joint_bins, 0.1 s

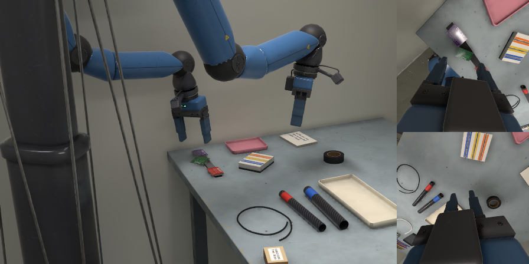R joints 28 19 77 3 -108 -125, 458 -408 955, -17 14 -98, 98 14 -15, 30. L joints -39 21 60 2 -75 29, 463 -108 880, 7 -10 -99, -18 -98 8, 73. Torso joints 845. Camera -1180 -741 1539, 88 33 -34, 34 -94 -5

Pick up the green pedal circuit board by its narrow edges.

127 128 127 128 128 130 80 128 130 121 129 134 117 198 128
